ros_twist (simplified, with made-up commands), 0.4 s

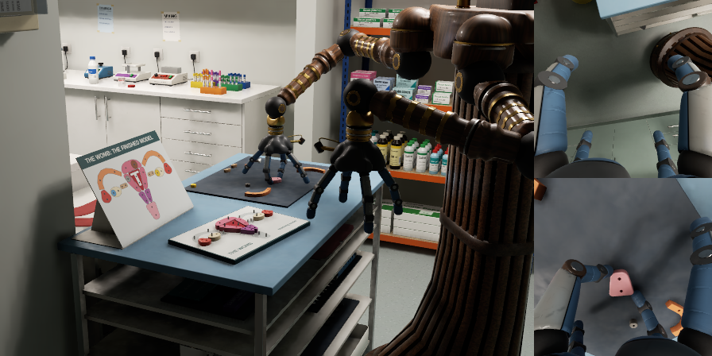R 489 -556 26, 0 0 -100, 62 79 0, 55, tips 0 -37 178, 137 0 165, 0 37 178, -137 0 165. L 479 430 234, 0 0 -100, -2 -100 0, 195, tips 0 110 179, 110 0 179, 0 -110 179, -110 0 179. Base. Camera 963 1904 774, -17 -94 -29, -98 17 1

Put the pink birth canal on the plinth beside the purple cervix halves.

right_twist: {linear: {x: 0.000, y: 0.000, z: 0.009}, angular: {x: 0.00, y: 0.00, z: 0.00}}
right_gripper: {position: 0.040}
right_thumb: {thumb_x: 0.000, thumb_y: 0.000, thumb_z: 0.000}
right_index: {index_x: -0.002, index_y: 0.000, index_z: 0.002}
right_middle: {middle_x: 0.000, middle_y: -0.003, middle_z: 0.000}
right_ring: {ring_x: 0.005, ring_y: 0.000, ring_z: 0.004}
left_twist: {linear: {x: 0.000, y: 0.000, z: 0.000}, angular: {x: 0.00, y: 0.00, z: 0.00}}
left_gripper: {position: 0.195}
left_thumb: {thumb_x: 0.000, thumb_y: 0.000, thumb_z: 0.000}
left_index: {index_x: 0.000, index_y: 0.000, index_z: 0.000}
left_middle: {middle_x: 0.000, middle_y: 0.000, middle_z: 0.000}
left_ring: {ring_x: 0.000, ring_y: 0.000, ring_z: 0.000}
cmd_vel: {linear: {x: 0.000, y: 0.000}, angular: {z: 0.000}}
